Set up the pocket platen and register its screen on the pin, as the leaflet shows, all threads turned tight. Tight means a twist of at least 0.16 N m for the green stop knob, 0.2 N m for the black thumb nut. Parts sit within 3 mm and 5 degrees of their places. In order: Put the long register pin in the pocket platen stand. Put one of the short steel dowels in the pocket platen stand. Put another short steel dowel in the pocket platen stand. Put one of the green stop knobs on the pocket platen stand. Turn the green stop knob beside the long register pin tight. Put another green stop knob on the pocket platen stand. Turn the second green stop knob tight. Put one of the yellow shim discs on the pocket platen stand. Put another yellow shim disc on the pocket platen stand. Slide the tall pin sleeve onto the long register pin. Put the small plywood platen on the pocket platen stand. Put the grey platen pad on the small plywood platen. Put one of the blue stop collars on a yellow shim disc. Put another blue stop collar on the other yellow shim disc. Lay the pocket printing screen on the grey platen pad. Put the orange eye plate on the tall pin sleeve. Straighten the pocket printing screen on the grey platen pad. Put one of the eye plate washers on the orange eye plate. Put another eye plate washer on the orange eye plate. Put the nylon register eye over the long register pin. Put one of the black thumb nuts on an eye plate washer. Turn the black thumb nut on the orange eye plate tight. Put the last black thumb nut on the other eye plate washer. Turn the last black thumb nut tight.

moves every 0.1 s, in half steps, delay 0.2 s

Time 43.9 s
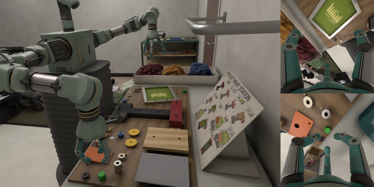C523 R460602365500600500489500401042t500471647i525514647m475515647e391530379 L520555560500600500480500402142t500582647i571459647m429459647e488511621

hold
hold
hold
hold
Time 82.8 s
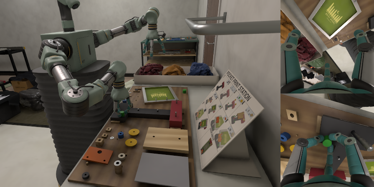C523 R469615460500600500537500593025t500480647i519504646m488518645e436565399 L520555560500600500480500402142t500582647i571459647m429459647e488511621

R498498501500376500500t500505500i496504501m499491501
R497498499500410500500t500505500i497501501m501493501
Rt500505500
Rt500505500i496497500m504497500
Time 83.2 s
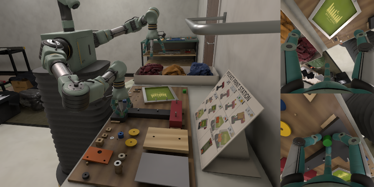C523 R469615460500600500472500596030t500477647i521512646m481513647e438559398 L520555560500600500480500402142t500582647i571459647m429459647e488511621

R498496501500500500500t500505500i496497500m505497500
R498496501502524499500t500503500i495497500m505497500
R498498501502548499500t500500499i495498500m501500499
R498498501500566500500t500509496i490495495m511493494
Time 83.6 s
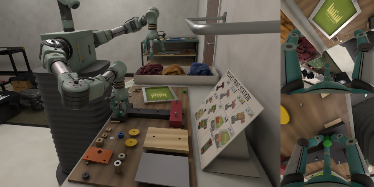C523 R469615460500600500460500592022t500481647i517510647m484510648e438559398 L520555560500600500480500402142t500582647i571459647m429459647e488511621

R498498501500574500500t500516492i482491489m518488488
R500498500500578500500t500517492i480492488m520486487
R498496501500578500500t500517492i478493488m519484487
R498496501500580500500t500518491i474495486m520481485
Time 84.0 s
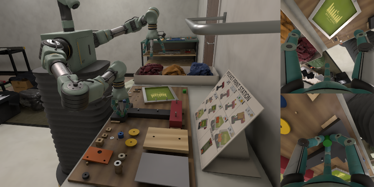C523 R469615460500600500491500600019t500483646i517505646m487511647e437562398 L520555560500600500480500402142t500582647i571459647m429459647e488511621

R496496501500580500500t500520489i470495483m520477483
R497496503500580500500i468496482m519475482
R497496503500576500500t500521489i467498482m516472483
R499496503500556500500i468499483m515470483
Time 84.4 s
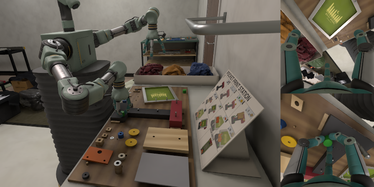C523 R470615460500600500533500595019t500484646i519502646m492515645e436566399 L520555560500600500480500402142t500582647i571459647m429459647e488511621

Rt501521488i471502485m515468482
Rt501522488i472504486m514466482
Rt501522488i472506487m513465482
hold
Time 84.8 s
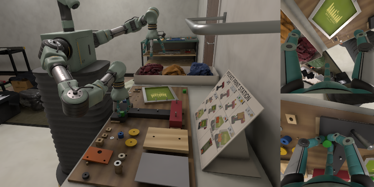C523 R469615461499600500558500582017t500484646i515500644m492517645e435569400 L520555561500600500480500402142t500582647i571459647m429459647e488511621

Rt501521488i472508487m513464481
R501494497499502498500t501516491i478504490m511472486
Rt500506498i494500498m505491497
Rt500499500i501500500m499500500
Rt500498500i501501500m498501500
Rt500497500i501502500m496501500
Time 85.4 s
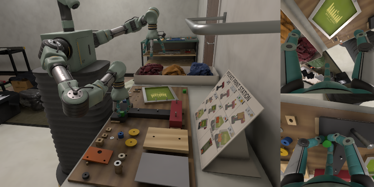C523 R469615461500600500559500581019t500483647i516500645m492517646e435568400 L520555561500600500480500402142t500582647i571459647m429459647e488511621

Rt500497500i502503500m496501500
R500498500t500492500i507508501m488500501
Ri507512501m489497501
Ri504511501m491496501
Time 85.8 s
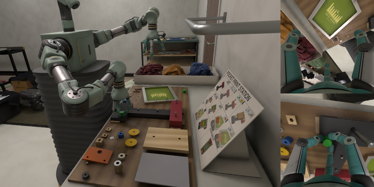C523 R469615460500600500559500581026t500479647i520502645m488519646e436568400 L520555560500600500480500402142t500582647i571459647m429459647e488511621

Ri501506500
Ri499502500m498498500
hold
Rm499499500
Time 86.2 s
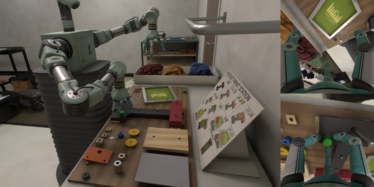C523 R469615460500600500559500581038t500473647i524513646m477514647e436568400 L520555561500600500480500402142t500582647i571459647m429459647e488511621

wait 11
R498490501 L502508499500492500500
R498480501 L508520499500480500500t500496500i496502500m504502500
R497460499 L522548496500456500500t500488500i489506500m511506500
R499442496 L538572495500432500500t500488500i490506500m510506500
R503426484 L557600492500406500500t500490500i491506500m509506500
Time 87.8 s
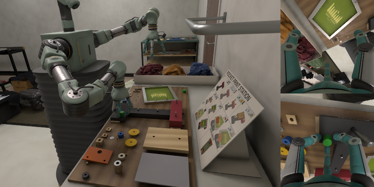C523 R469614460500600500559500581038t500473647i524513646m477514647e436567400 L520557560500600500485500401142t500579647i568461647m432461647e489513621

R508418469 L573616491500388500500t500494500i491506500m509506500
R515422441 L590624489500376500500t500495500i490505500m510505500
R523432415 L600622487501370497500t500495500i490505500m510505500
R530448387 L608620487501366497500t500494500i490505500m510505500
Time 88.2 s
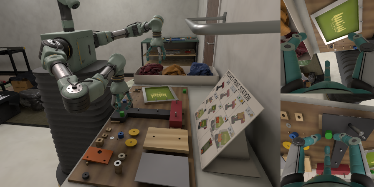C523 R470603458500600500559500581038t500473647i524513646m477514647e437559397 L530572559499600500533500406112t500566647i555469647m445469647e493525617

R534462371 L613616485501366497500t500492500i490506500m510506500
R537474361 L613616485501366497500t500492500i490506500m510506500
R538484359 L608616487501368497500t500491500i490506500m510506500
R535490368 L594612489501378497500t500492500i490506500m510506500
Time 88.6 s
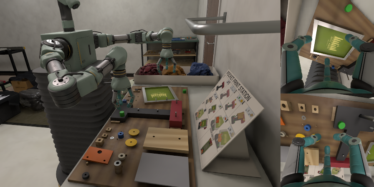C523 R475595441500600500559500581038t500473647i524513646m477514647e428551389 L547591557499600500587501450088t500558647i543475647m457475647e498538605

R531496385 L578602491499394498500t500492500i489506500m511506500
R522498413 L556578495499418498500t500489500i490506500m510506500
R514500440 L535554496499444498500t500488500i495503500m505503500
R507500466 L517530500501468497500t500488500i496502500m504502500
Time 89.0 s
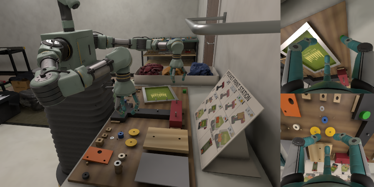C523 R481594421500600500559500581038t500473647i524513646m477514647e421547386 L562608555499600500599501512063t500547647i531482647m469482647e500547588

Lt500494499i498501499m502501499
Lt500493498i489506496m511506496
L499498503t500496500i499501500m501501500
Lt500495499i495503499m505503499
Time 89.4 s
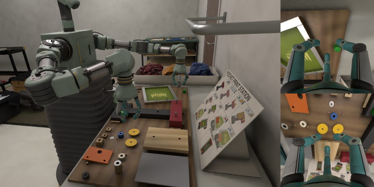C523 R482595415500600500559500581038t500473647i524513646m477514647e419547385 L565614555500600500595500530046t500534646i525485646m475485646e501549583

Lt500489497i489506496m511506496
Lt500499501i504498501m497498501
Li507496502m493496502
R499496504 L494496502
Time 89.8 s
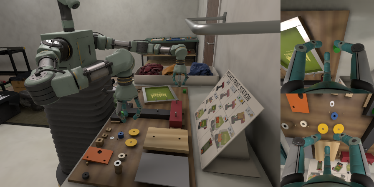C523 R482595415500600500559500581038t500473647i524513646m477514647e419547385 L566614555500600500595500530025t500525644i516490644m484490644e501549583

L492494503
R499496504
L495494504
hold
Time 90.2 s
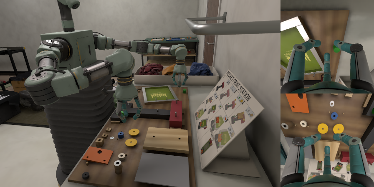C523 R483595415500600500559500581038t500473647i524513646m477514647e420547385 L565613554500600500595500530042t500529647i525486646m475485646e501549584

hold
hold
hold
B505496500
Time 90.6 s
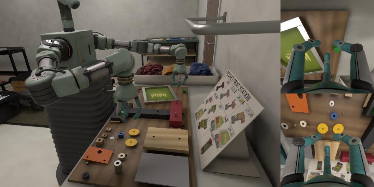C523 R483595415500600500559500581038t500473647i524513646m477514647e420547385 L565613555500600500595500530042t500529647i525485646m475485646e501549584

B514488499
B522480498
B524478498
B518483499
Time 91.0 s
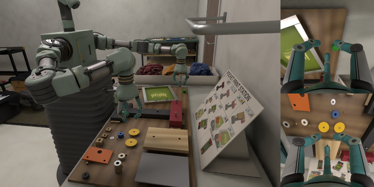C523 R486594411500600499559501581038t500473647i524513646m477514647e424547380 L569613550500600500595500530042t500529647i525485646m475485646e505549577

hold
hold
L485492518497498499500
L492496507
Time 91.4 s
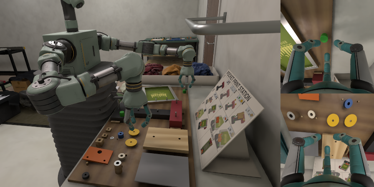C523 R490595403500600500559500580038t500473647i524513646m477513647e427546374 L574613542500600501596500530042t500529647i525485646m475485646e508549574

hold
hold
hold
hold
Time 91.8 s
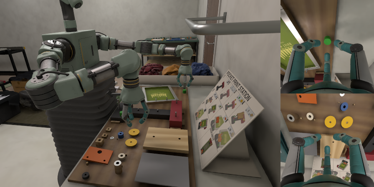C523 R490595404500600500559500580038t500473647i524513646m477513647e427547375 L573613544500600500595500530042t500529647i525485646m475485646e508549572

hold
R496494506
hold
hold
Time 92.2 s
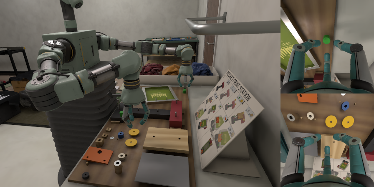C523 R489594405500600500559500580038t500473647i524513646m477513647e426547375 L573613544500600500595500530042t500529647i525485646m475485646e508549573

hold
hold
L496502506
L495510508
